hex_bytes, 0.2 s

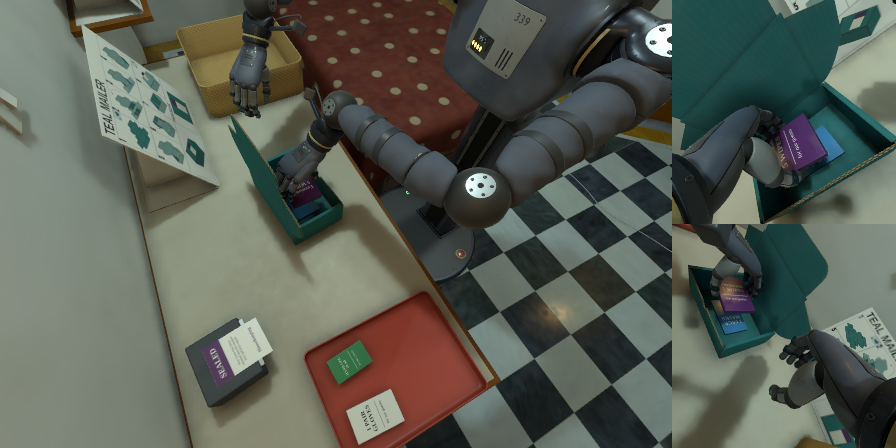R -178 547 645, 0 100 0, -35 0 -94, 44, tips 15 18 124, 21 76 125, 4 76 125, -13 77 121, -27 78 110. L -77 615 450, 0 100 1, 87 -1 49, 70, tips 15 -4 124, 21 -89 125, 4 -90 125, -12 -90 122, -27 -86 109. Camera 1513, 3 88 48, 100 -3 0

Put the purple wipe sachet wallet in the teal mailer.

8008008008008008008AF8008008008008008008008008008008008008008008008AB7E59B27F880F7646B5800800800800800800800800800800800800800800800
